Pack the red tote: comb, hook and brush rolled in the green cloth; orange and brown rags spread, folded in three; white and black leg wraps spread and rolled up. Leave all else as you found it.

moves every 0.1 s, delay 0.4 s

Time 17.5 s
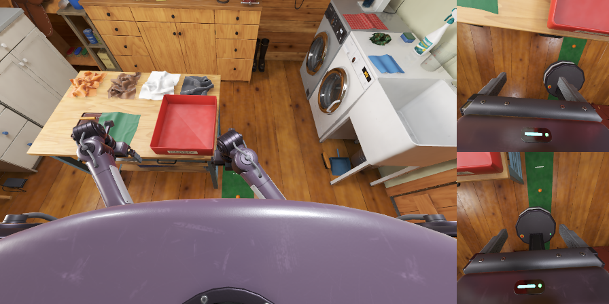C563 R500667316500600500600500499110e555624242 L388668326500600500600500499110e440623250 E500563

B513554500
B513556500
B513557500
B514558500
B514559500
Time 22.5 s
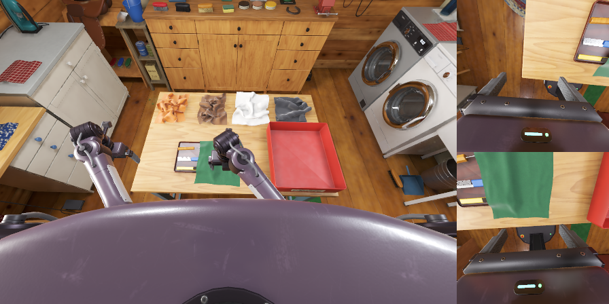C563 R496667316500600500600500499110e550624244 L384668325500600500600500499110e435623251 E500563

R502524499e500521500 L501525499e499520501
R502524498e500520500 L501523498e499520500
R501521498e499520501 L501519498e499520501
R500519499e499520501 L501518499e499520502
R501519499e499520501 L501519499e499520502
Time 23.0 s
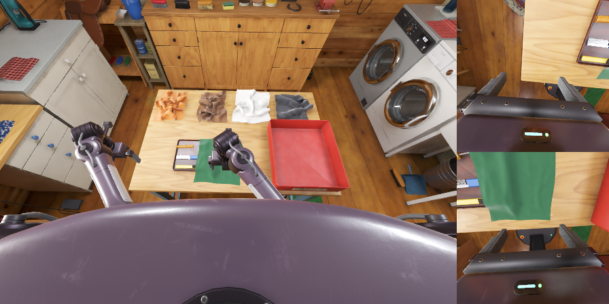C563 R496669316500600500600500499110e550624244 L384670326500600500600500499110e435623251 E500563

R501519499e499520501 L501519499e499520501
R501519499e499520501 L501518499e499520501
R501515499e498520502 L501514499e499520502
R501507499e498515502 L501507499e499515502
hold
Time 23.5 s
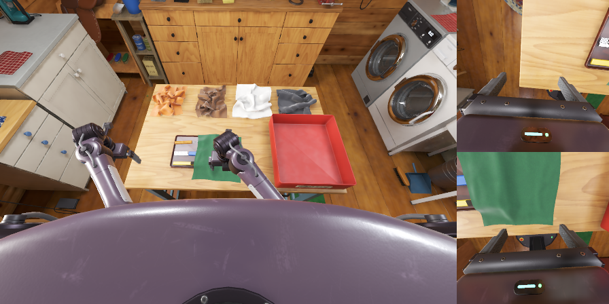C563 R496669316500600500600500499110e550624244 L384670326500600500600500499110e435623251 E500563

hold
hold
hold
hold
R501500500500499500500 L502499500500501500500
